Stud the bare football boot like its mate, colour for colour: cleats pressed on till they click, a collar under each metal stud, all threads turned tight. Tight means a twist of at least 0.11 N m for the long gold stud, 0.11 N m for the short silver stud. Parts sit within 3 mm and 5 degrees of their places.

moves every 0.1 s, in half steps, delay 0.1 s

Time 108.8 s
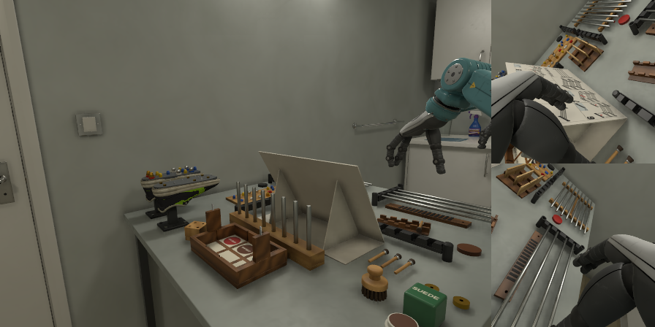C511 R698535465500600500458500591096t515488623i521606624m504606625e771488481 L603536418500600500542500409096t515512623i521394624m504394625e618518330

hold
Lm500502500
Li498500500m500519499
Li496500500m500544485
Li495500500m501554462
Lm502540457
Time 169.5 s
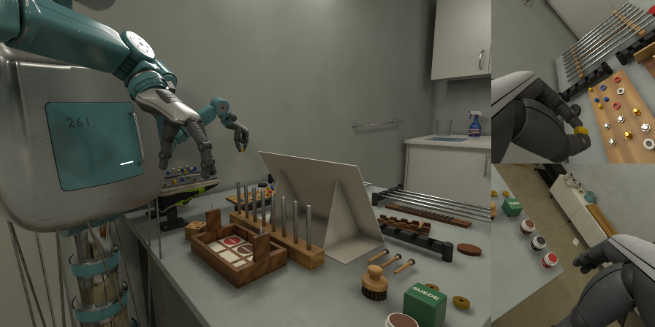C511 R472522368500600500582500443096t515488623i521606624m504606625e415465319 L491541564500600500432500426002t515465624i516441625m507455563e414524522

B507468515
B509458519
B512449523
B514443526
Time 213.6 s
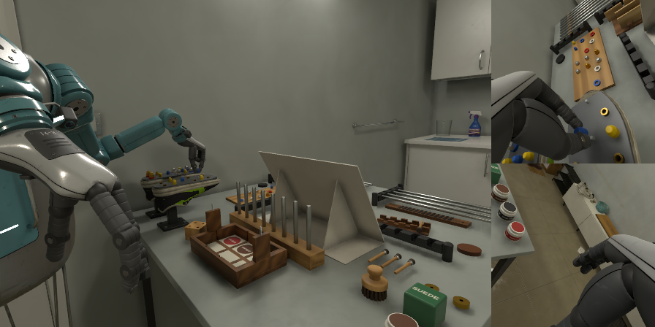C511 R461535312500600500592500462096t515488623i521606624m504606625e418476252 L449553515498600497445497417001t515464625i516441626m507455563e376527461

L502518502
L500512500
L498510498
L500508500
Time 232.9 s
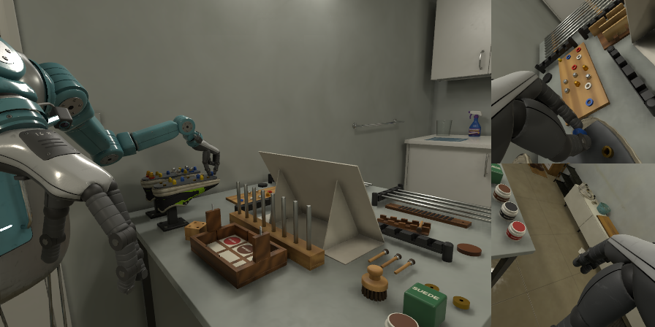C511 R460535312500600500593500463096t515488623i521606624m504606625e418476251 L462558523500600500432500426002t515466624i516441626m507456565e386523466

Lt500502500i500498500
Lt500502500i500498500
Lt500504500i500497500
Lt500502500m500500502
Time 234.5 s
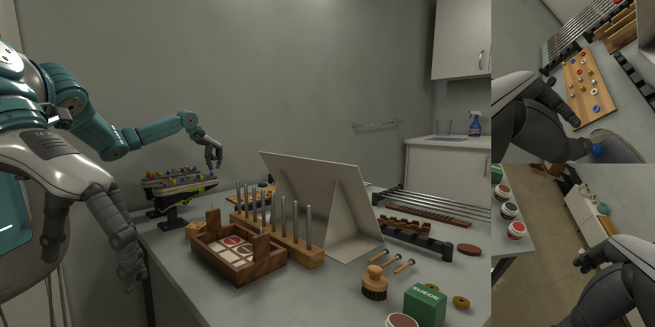C511 R460535312500600500593500463096t515488623i521606624m504606625e418476251 L464553527500600499432499426009t515470625i515436626m506456573e390519469

Lm500500501
hold
L500502500
L500506500
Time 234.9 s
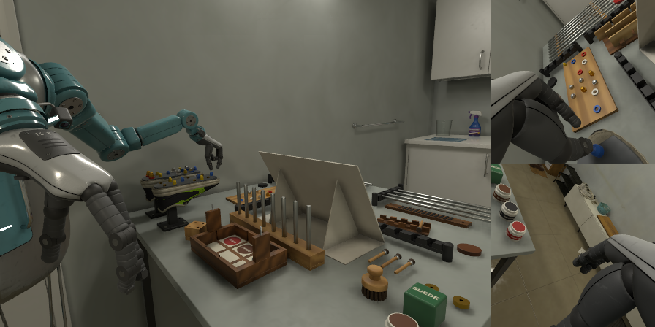C511 R460535312500600500593500463096t515488623i521606624m504606625e418476251 L464553527500600500432500427009t515470625i515436626m506456574e390520469

L500512500
L498518502
L496520502
L494528504
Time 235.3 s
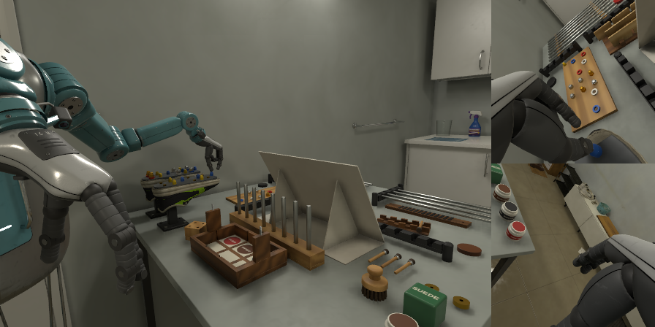C511 R460535312500600500593500463096t515488623i521606624m504606625e418476251 L465554527501600500432501427009t515470625i515436626m506456574e390520468

L495534506
L495536506
L495538506
hold
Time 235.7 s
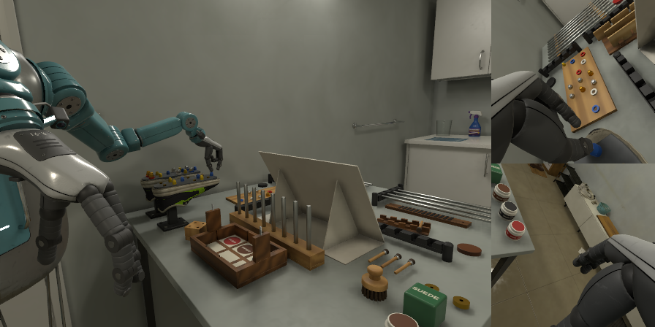C511 R459535311500600500593500463096t515488623i521606624m504606625e418476251 L464554527501600500432501427009t515470624i515436626m506456574e390520468

hold
L496522504
R504498506500500502500 L498508502
R504492504509498511500 L500498500
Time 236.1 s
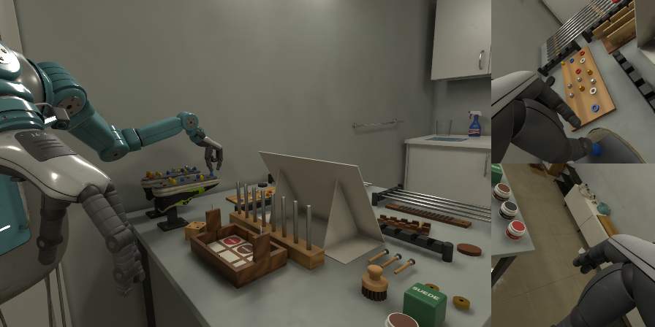C511 R459535312500600500593500463096t515488623i521606624m504606625e418476251 L464554527500600499432499427009t515470624i515436626m506456574e390520469

R504484498518498519500 L502488500502498500500t499501500i500498500
R504480496522498524500 L510478503502494498500t499502500
R504480496522496526500 L523474510504488498500t500502500
R504482498522496526500 L534482517504480498500e529482512
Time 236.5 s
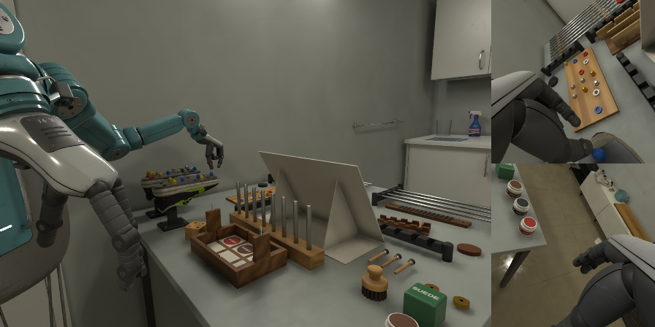C511 R460531312486598512592518466096t515488623i521606624m504606625e416476247 L466551527500600500434500425011t515472625i515435626m506456574e391519469

R506482498522496524500 L540488519506470498500
R506482496522496524500 L540492519506466496500
R504480496524496524500 L542492519508466495500
R504482498524498524500 L542494519508466497500
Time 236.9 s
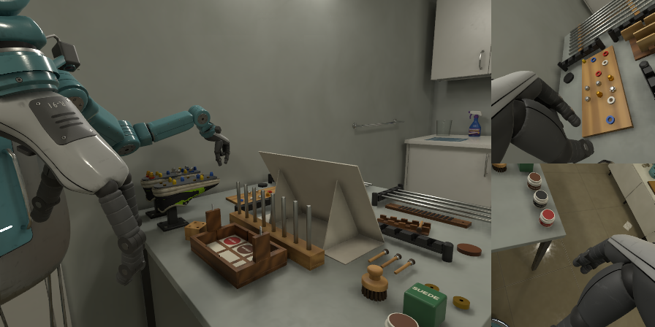C511 R460527312468591527588539473096t515488623i521606624m504606625e414478244 L474549532502600504452504413012t515473625i515435626m506456574e398516471

R504482498522498524500 L542494519508466497500
R504484498522496524500 L540498519506472498500
R504484498522496524500 L536500519504478498500
R504484496522496526500 L523500512
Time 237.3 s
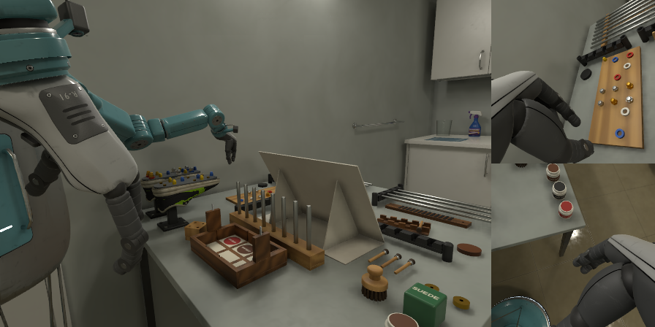C511 R460523312452578540580558484096t515488623i521606624m504606625e413481243 L482548536502600509472509404012t515473625i515435626m506456574e410512472

R502484498520498524500 L508500503502496500500
R500492500513498515500
R500496500
hold
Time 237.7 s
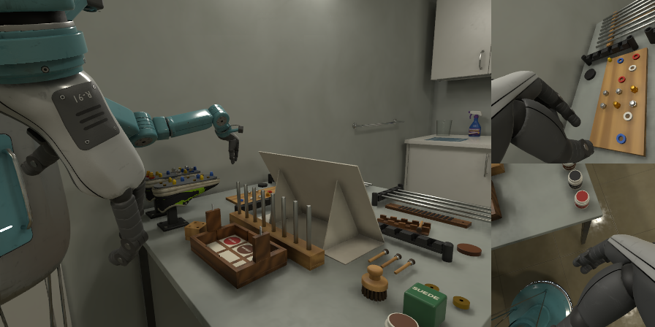C511 R460520312441565548571570493096t515488623i521606624m504606625e414483245 L484548537502599510476510404012t515473625i515435626m506456574e414510472

hold
hold
B499506499
B497515497
B495525495
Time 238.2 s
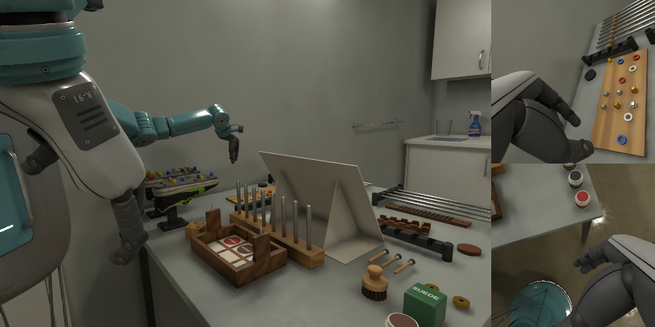C511 R460520312442565548571570493096t515488623i521606624m504606625e414483245 L485547537502599510475511404012t515473625i515435626m506456574e414510473

B492534493
B491543492
B489550490
B488556489
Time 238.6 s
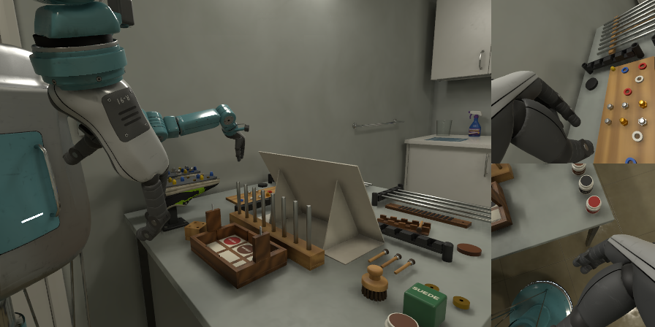C511 R462520327443565549571569491096t515488623i521606624m504606625e415483259 L492548551503599510473510404012t515473625i515435626m506456574e419510486

B487561488
B487564488
B487565487
B487565487
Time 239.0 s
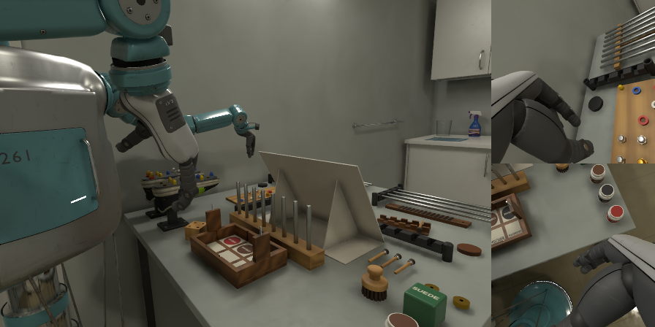C511 R466520351444565551571570488096t515488623i521606624m504606625e416483283 L504548574503599510470510405012t515473625i515435626m506456574e428510510

B487563487
B488560488
B489555489
B490549491
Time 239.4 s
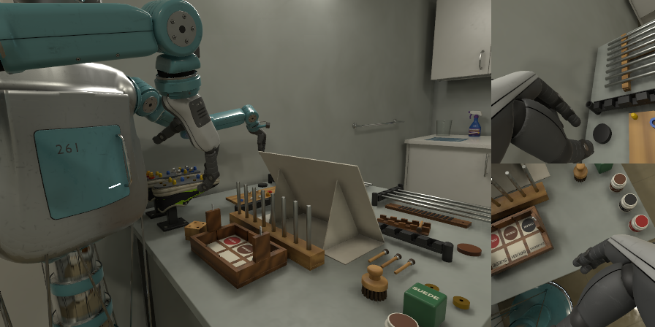C511 R471520375446565553570570485096t515488623i521606624m504606625e419483309 L518548596503599510466510406012t515473625i515435626m506456574e439510536

B491541492
B493532494
B495523495
B497513497
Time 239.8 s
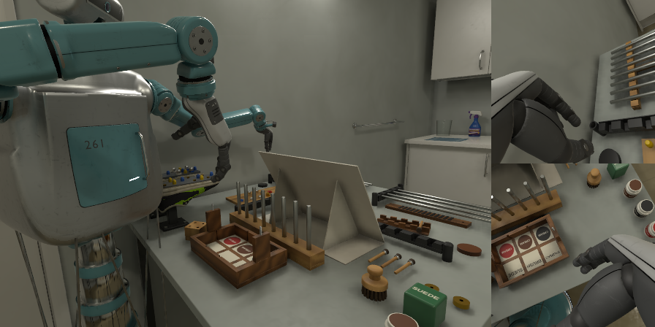C511 R475520390448566554570570484096t515488623i521606624m504606625e421483327 L526548610503599509464510407012t515473625i515435626m506456574e447510553

hold
hold
B500500500
B493499492
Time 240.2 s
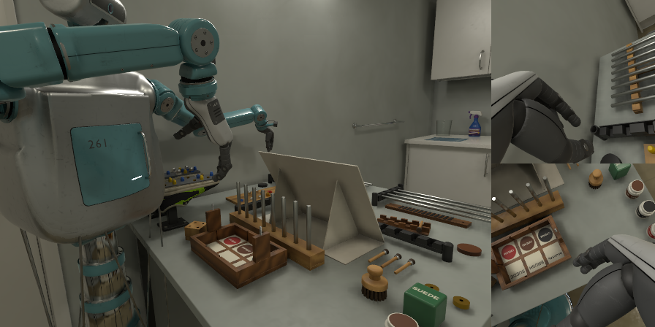C511 R475520391448565555570570484096t515488623i521606624m504606625e421483330 L527548611503599510464510407012t515473625i515435626m506456574e449510556

B478497478
B464494465
B458492458
B461492461
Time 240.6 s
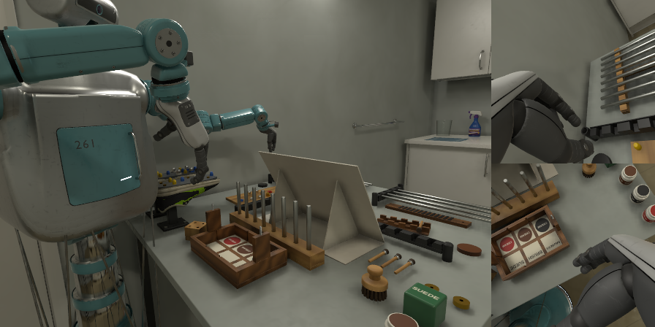C511 R461520388452565559568570478096t515488623i521606624m504606625e407483331 L529548603504599509457510410012t515473625i515435626m506456574e448510554

B473495474
B490498490
hold
hold
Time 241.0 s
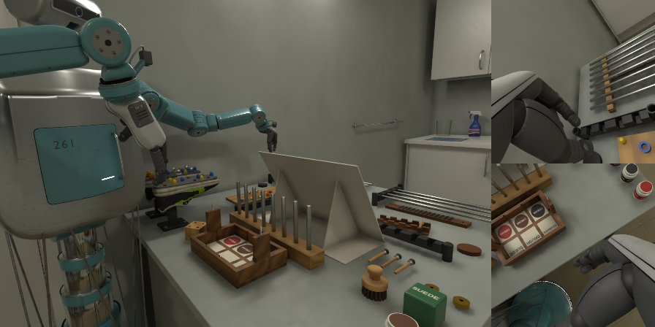C511 R447520386456566562567569474096t515488623i521606624m504606625e385483333 L530548597505599509451510413012t515473625i515435626m506456574e445510553

hold
hold
hold
hold
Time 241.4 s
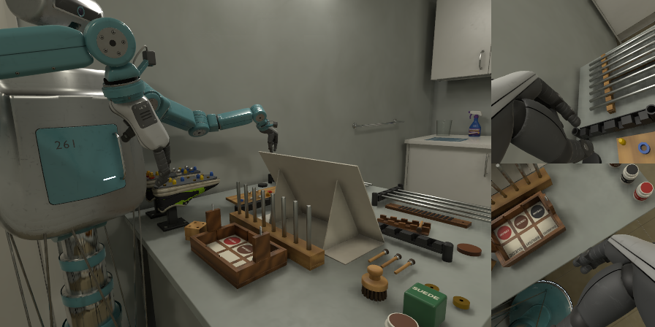C511 R448520386456565561567569474096t515488623i521606624m504606625e387483333 L530548597505599509451510413012t515473625i515435626m506456574e445510553

hold
hold
L497508514493488491500
L498516526486478481500
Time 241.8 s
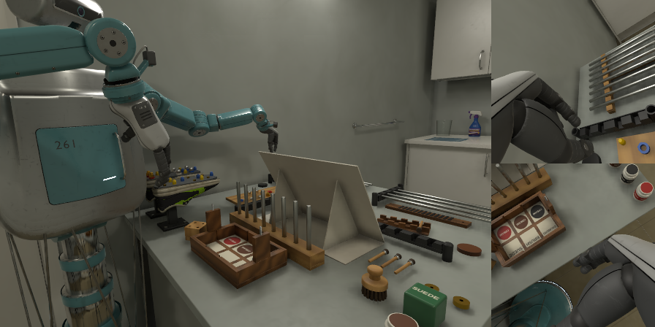C511 R448520386456565561567570474096t515488623i521606624m504606625e387483333 L531548597505599509452510413012t515473625i515435626m506456574e445510553

L497522530482470473500
L494522529481466467500
L494522527485462465500
L494522525487462465500
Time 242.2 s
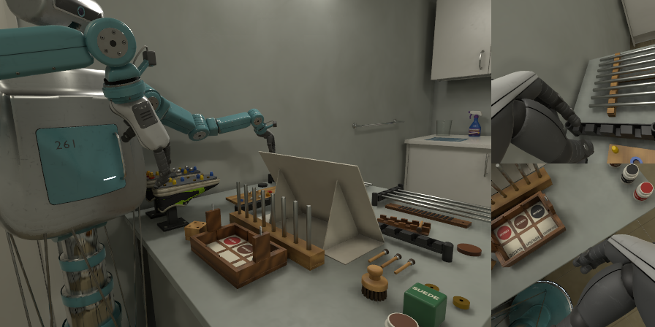C511 R448520386456565561567570474096t515488623i521606624m504606625e387483333 L530552603525597499474506404012t515473625i515435626m506456574e445514551

L496522522489462463500
L496524522491464463500
L496524524495468466500
L496524524498474472500
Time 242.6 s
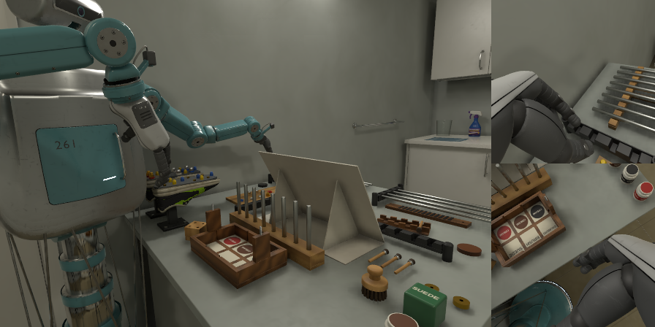C511 R448520386456565561567570474096t515488623i521606624m504606625e387483333 L530557608549587502502501400012t515473625i515435626m506456574e442521548

L497516514499484484500
hold
hold
hold
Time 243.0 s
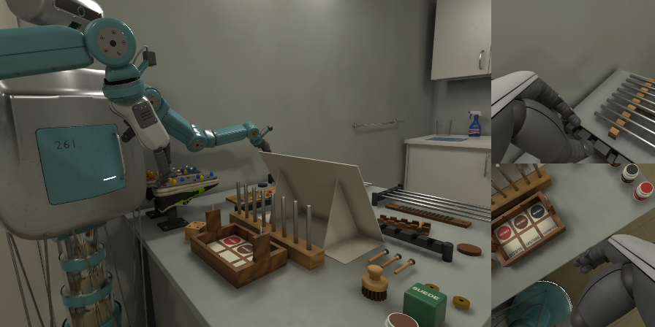C511 R448520386456565561567570474096t515488623i521606624m504606625e387483333 L530559610557582506512499401012t515473625i515435626m506456574e442525546

Le497494506
L500498502e489482517
Le486468527
Le486462529
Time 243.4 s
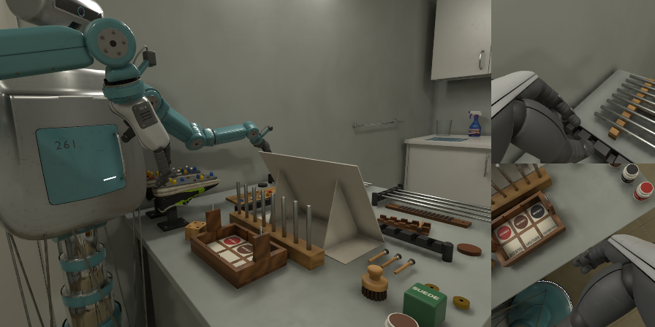C511 R448520386456565562567570474096t515488623i521606624m504606625e387483333 L530559611557582506511500401012t515473625i515435626m506456574e441523548

L500500500e488458527
Le490458525
L500500500500500500500e496454524
Le498454520
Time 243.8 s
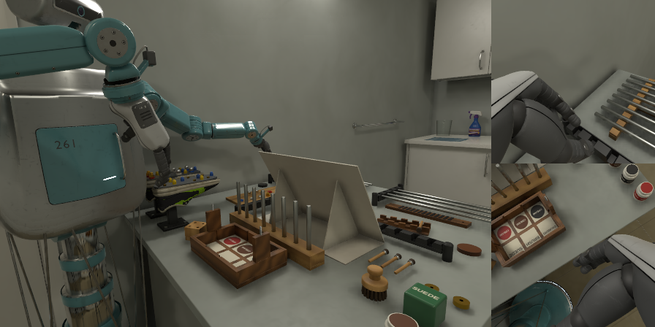C511 R448520386456565562567570474096t515488623i521606624m504606625e387483333 L530559611557582507512500401012t515473625i515435626m506456574e438515554

Le499454516
Le505454514
Le509452511
Le513454509
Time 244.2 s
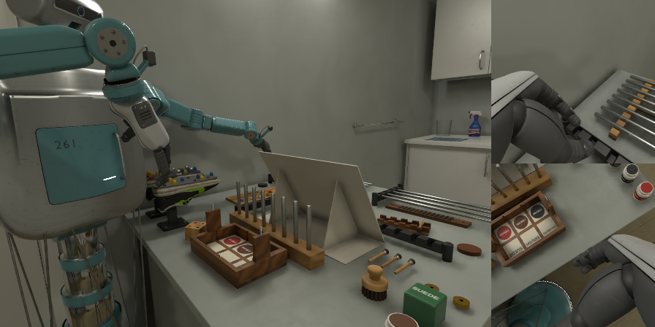C511 R448520386456565562567570474096t515488623i521606624m504606625e387483333 L530559611557582507512500401012t515473625i515435626m506456574e439505557

Le512458505
hold
L500500500
hold
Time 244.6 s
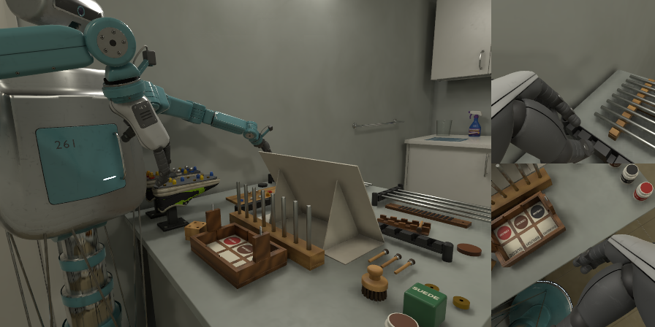C511 R448520386456565561567570474096t515488623i521606624m504606625e387483333 L530559611557582507511500401012t515473625i515435626m506456574e441497558

hold
hold
R500504500 L500504500e494516499
R500518500e504528498 L500516500e490552495
R502534500e506552496 L500532500e487586489
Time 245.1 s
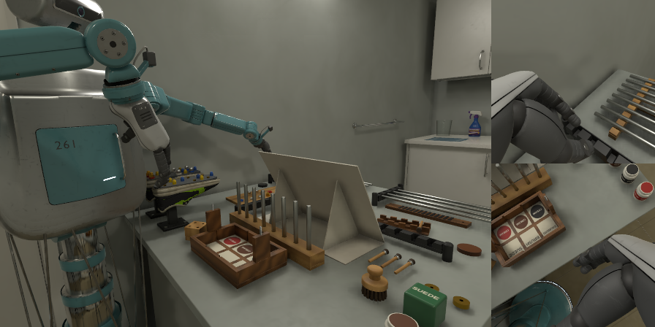C511 R448521386456566561567569474096t515488623i521606624m504606625e387484333 L530560611557582507511500401012t515473625i515435626m506456574e440499558

R502548500e508564495 L502546500e493602483
R502556498e507566493 L502556500e498604476
R500550498e505562494 L500550500e502590478
R500540500e507550493 L498540500e501572484
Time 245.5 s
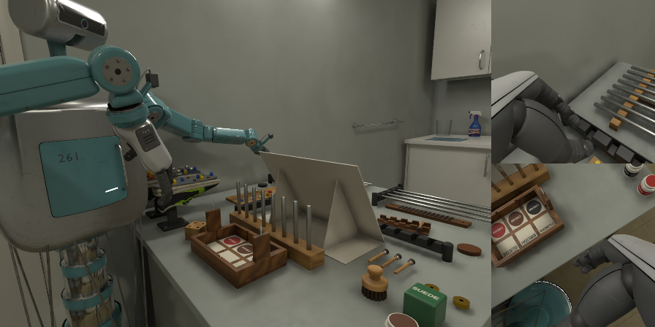C511 R448531386456565561567570474096t515488623i521606624m504606625e388496332 L530570611557582506511500401012t515473625i515435626m506456574e439518555

R500538500e507548493 L500538500502500500500e503566484
R500540500e507550493 L500542500e505566484
R500538500e507550493 L502540500e507566483
R500542500e507552491 L500540500e508570479
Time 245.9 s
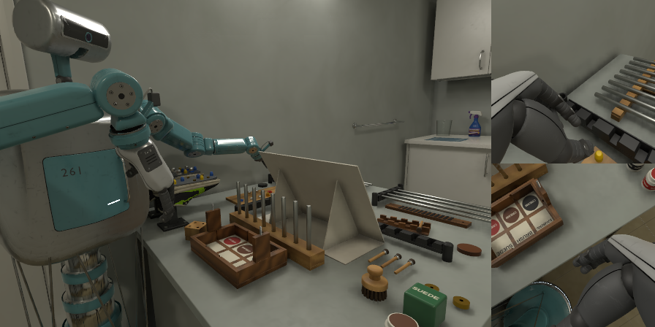C511 R449539386456565561567570474096t515488623i521606624m504606625e389507331 L530578611557582507511501401012t515473625i515435626m506456574e440533551

R500542500e507552491 L500542500e510572475
R500534500e509548491 L500538500e512570475
R504500502e500498500 L498508502500500502500
L500506502500500502500
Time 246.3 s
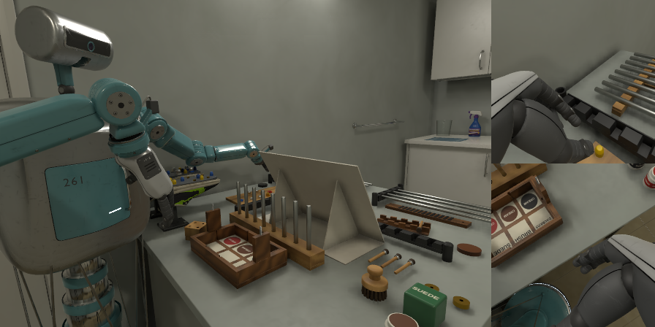C511 R448542386457566561568568473096t515488623i521606624m504606625e390513329 L530582611557582507511501401012t515473625i515435626m506456574e441542549

hold
hold
hold
R502502500
Le495486508
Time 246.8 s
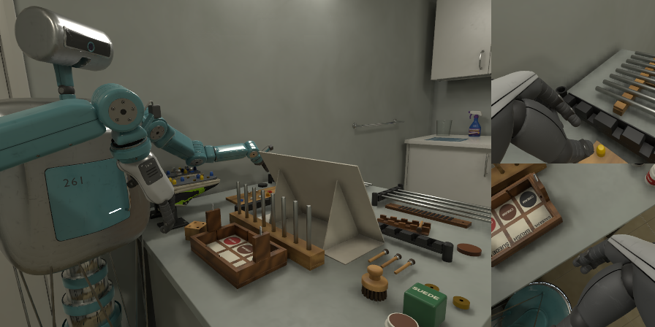C511 R448544386456565561567569474096t515488623i521606624m504606625e390514329 L530582611556583507511501401012t515473625i515435626m506456574e441542549

Le492468519
Le492458523
Le496456520
Le498454518
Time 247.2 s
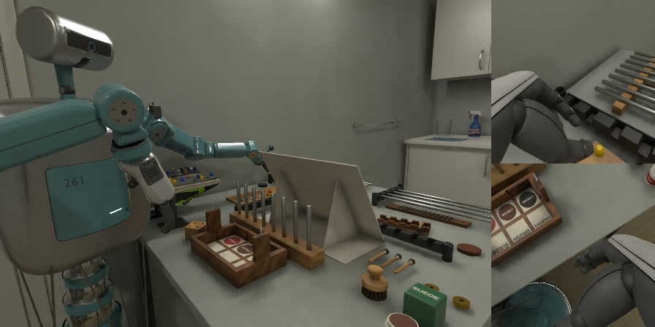C511 R448544386456565561567570474096t515488623i521606624m504606625e390514329 L530583611556582507511501401012t515473625i515435626m506456574e440537552

Le501452516
Le503454512
Le509454509
Le511454507
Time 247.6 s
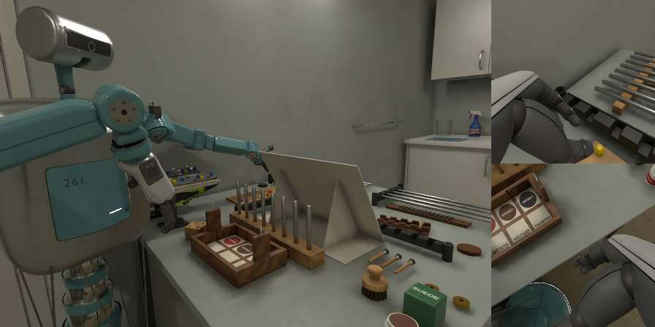C511 R448544386456565561567570474096t515488623i521606624m504606625e390514329 L530583611556582507511501401012t515473625i515435626m506456574e440527555

Le514456505
R500500500 Le512462501
L500500498
hold
